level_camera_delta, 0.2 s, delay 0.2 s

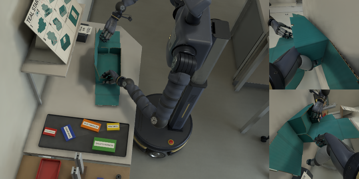R -66 1389 1330, -57 82 0, 1 0 -100, 73, tips 15 3 124, 21 91 125, 4 91 125, -12 92 122, -27 93 108. L -49 1495 1033, -81 59 -1, 1 0 -100, 0, tips 16 -39 123, 20 -51 125, 5 -50 124, -13 -47 121, -27 -47 109. Base. Camera 1531, 8 83 55, 99 -10 0

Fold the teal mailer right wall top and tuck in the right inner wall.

R454506523500500500501t500500501i500500500m499500500r500500500l500500500 L497506497500499502501t503466482i498522489m500508495r501505497l500500500 B500500500
